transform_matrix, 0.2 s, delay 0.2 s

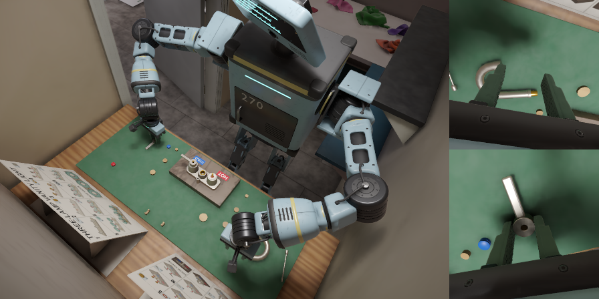R 293 -402 32, 0 0 -100, -11 -99 0, 28. L 522 186 143, 0 0 -100, 4 -100 0, 50. Base. Camera 785 244 1058, -51 -29 -81, -57 82 7
right matrix: 0.994 -0.111 0.004 0.293 -0.111 -0.994 0.001 -0.402 0.004 -0.001 -1.000 0.032; gripper: 0.028
left matrix: 0.999 0.043 0.004 0.522 0.043 -0.999 -0.004 0.186 0.004 0.004 -1.000 0.143; gripper: 0.050
base: 0.000 0.000 0.000

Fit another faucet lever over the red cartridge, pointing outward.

right matrix: 0.994 -0.110 0.004 0.293 -0.110 -0.994 0.001 -0.396 0.004 -0.001 -1.000 0.069; gripper: 0.001
